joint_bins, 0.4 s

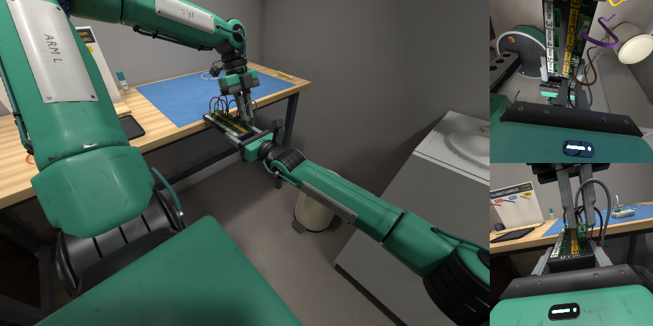R joints 77 -22 -93 68 -108 -4 6, 440 498 865, -2 100 1, 100 2 0, 70. L joints -4 131 -11 102 -28 71 -95, 464 485 921, 0 -36 -93, 100 1 0, 14. Torso joints 412. Camera 108 68 1210, 48 57 -66, 77 -64 0

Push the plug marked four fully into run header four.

128 128 128 128 128 128 128 139 119 133 139 104 136 146 123 0 128
